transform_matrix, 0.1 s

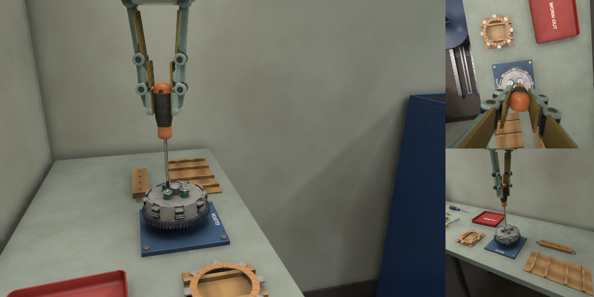R 796 11 275, 0 0 -100, 91 41 0, 31. Base. Camera 429 524 395, 42 -85 -32, -90 -44 0
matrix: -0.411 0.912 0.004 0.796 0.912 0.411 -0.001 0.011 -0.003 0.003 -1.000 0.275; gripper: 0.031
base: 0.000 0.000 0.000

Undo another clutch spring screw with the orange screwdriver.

matrix: -0.066 0.998 0.001 0.797 0.998 0.066 0.002 0.012 0.002 0.001 -1.000 0.275; gripper: 0.021
